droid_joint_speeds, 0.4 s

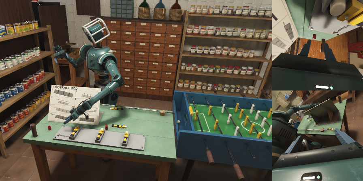R joints 7 49 28 124 -54 93 -14, 316 -241 354, 10 93 -37, 89 -25 -38, 110. L joints 64 75 -93 81 -36 22 103, 544 431 87, 68 -39 -62, 56 82 10, 44. Torso joints 489. Base. Camera 864 1650 927, -57 -70 -44, -79 61 4

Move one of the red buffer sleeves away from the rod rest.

[-0.01, -0.01, 0.00, 0.00, -0.01, 0.00, -0.01, 0.00, 0.77, -0.69, -1.08, -0.29, -0.36, -0.40, 1.40, 0.60, 0.004, 0.000, 0.000, 0.000]
